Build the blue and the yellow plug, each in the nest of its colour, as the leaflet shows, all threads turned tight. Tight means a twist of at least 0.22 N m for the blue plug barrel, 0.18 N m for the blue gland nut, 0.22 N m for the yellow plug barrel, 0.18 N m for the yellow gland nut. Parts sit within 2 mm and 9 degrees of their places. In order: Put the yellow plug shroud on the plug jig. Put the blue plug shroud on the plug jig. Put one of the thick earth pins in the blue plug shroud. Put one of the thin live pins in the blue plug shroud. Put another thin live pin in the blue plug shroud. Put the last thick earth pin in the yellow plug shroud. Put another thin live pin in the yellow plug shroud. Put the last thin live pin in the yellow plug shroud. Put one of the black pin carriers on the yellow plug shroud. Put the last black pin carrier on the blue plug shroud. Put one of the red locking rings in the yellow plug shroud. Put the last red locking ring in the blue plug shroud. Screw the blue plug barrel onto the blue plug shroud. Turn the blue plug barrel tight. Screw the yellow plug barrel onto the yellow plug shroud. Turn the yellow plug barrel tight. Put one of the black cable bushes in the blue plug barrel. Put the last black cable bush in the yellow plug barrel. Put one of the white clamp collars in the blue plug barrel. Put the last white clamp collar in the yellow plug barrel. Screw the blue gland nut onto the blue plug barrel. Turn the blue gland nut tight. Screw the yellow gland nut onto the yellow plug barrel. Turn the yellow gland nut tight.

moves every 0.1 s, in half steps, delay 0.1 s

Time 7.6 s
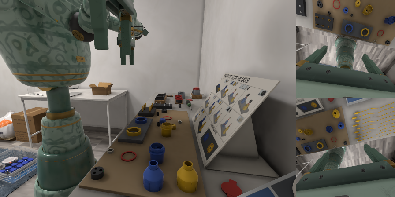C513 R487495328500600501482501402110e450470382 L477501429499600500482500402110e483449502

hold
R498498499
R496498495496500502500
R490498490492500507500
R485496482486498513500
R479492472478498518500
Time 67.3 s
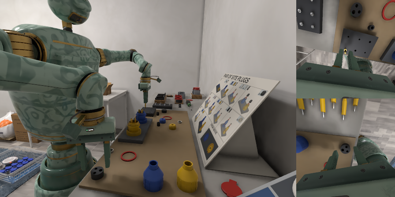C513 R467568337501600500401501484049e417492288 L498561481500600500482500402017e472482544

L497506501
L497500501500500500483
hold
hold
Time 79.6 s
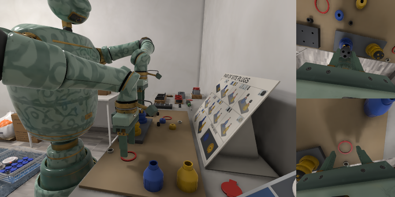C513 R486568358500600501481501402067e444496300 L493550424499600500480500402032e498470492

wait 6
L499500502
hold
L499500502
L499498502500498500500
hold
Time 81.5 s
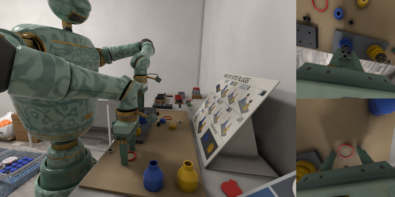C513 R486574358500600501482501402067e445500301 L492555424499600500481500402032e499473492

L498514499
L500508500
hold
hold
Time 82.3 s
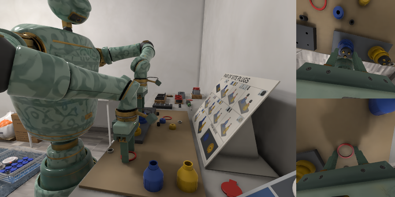C513 R486574359500600501482501402051e445500301 L492558424499600500481500402043e500475492

R499496502500500500490 L498496499
R499484511500500500490 L500484500
R500466525 L503468502500500500504
R500440548 L518452513
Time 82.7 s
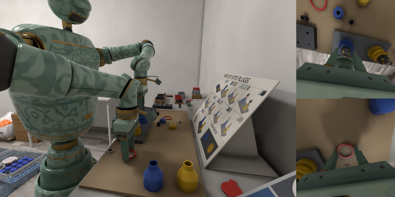C513 R486572360500600501482501402051e445499301 L493556424499600500481500402043e499474492

R501418567 L536446525500500500510
R503410580 L560466541
R502414586 L578496549500498500516
R502438586 L588532555
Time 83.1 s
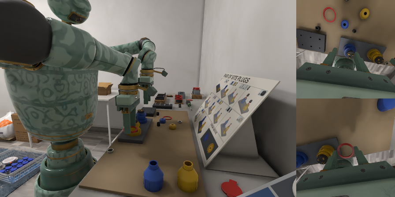C513 R486555375500600500482501402051e454489308 L503548431499600500481500402059e497470499

R502462582 L590558556501500498506
R503496568 L586576556
R501524551 L577580551
R500534528 L555562536
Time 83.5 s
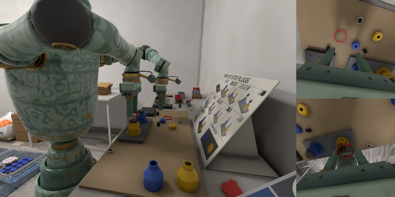C513 R487550391500600500482500402051e465482321 L522561442499600500482500402065e497480506

R499530511 L534540522
R497516501 L516518509
R498506499
hold
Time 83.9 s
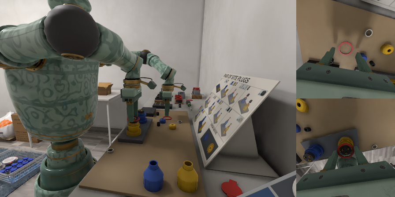C513 R487555393500600501482501402051e467486324 L528568446500600500481500402065e498487507

hold
R500506500 L498520499
R500512500 L498538499
R500516500 L498534499
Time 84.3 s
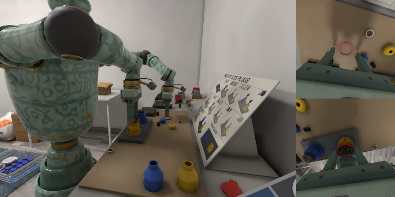C513 R487556393500600501482501402051e467487324 L528571446500600500481500402065e498488507

R499514502 L498518499
R497514501
R498514499
R500508500 L500500500
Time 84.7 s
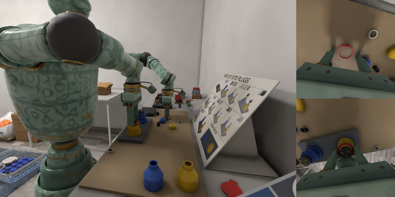C513 R487560394500600501482501402051e468489325 L528575446500600500481500402065e498491506

hold
hold
hold
R498500499500498500512 L498498499500500500460
L500498500500500500460
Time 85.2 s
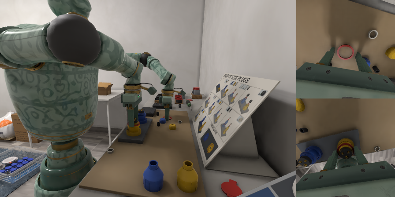C513 R487560394500600501482501402053e468490325 L528575446500600500481500402063e498491506

L500498500500500500460
L499498502500500500490
R500488500 L497492501500500500490
R500468500500498500500e498486496 L500482500500500500490
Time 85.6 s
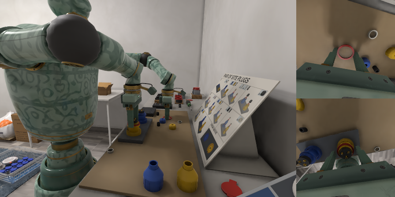C513 R487560393500600501482501402063e468490325 L528575446500600500481500402051e498491506

R501452489500482500500 L495462497
R505446475500456500500 L486442492
R510456462500430500500 L469428482
R514480451498410499500 L445424467499500502500
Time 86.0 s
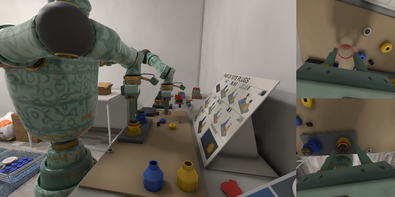C513 R488550390500600501505501400063e466486322 L526565445500600500481500402051e498487507

R515496442498398499500 L425426453
R516500440500394500500e467540461 L412434445
R516500440500392500500e467542465 L405450441
R515500442498392499500 L405474441
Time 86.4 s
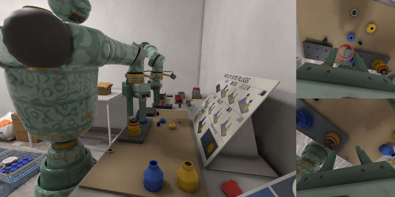C513 R491549378500600501572501431063e459491313 L510550435500600500482500402051e497475505

R517500443498390499503 L414502449
R517500441498392499500 L433526460
R517500441498392499500 L456534473
R517498443498390499500 L478530485
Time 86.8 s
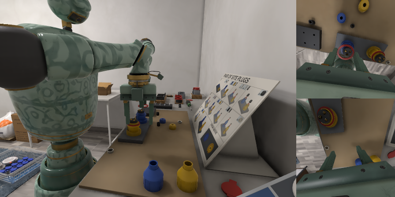C513 R495549365500600501600500505066e452498307 L494552425499600500482500402051e498471495

R517498443500392500500e474532485 L491518495
R515500442500394500500
R515500442498392499500
R517498441498392499500 L499500502
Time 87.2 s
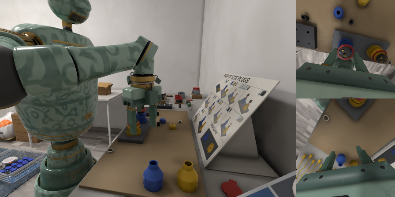C513 R499549352500600501565499576066e447505303 L492555424499600500482499402051e499474492

R517498443498392499500
R517500443498390499500
R517506443498392499503
R517516443500396500500e487542506
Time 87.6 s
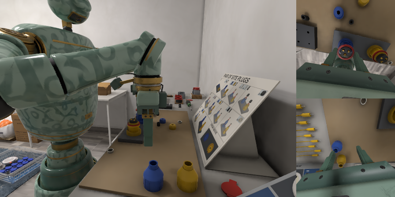C513 R503549339500600501490499600067e443509302 L492556424499600500482499402051e499474492

R513528452500412500500
R507536467498440499500
R503530483498466499500 L500498500
R501514494
